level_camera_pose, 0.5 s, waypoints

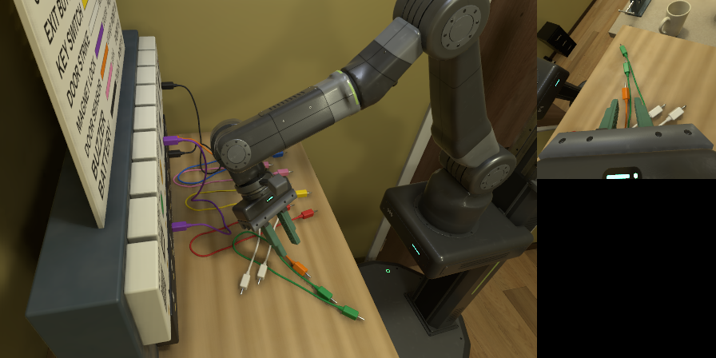R 75 582 444, 49 80 -35, -70 12 -70, 28. Camera 643, 5 68 73, 100 -7 0
R519646361549580465430512430028

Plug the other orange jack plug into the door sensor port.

R526656357542581458430500429028
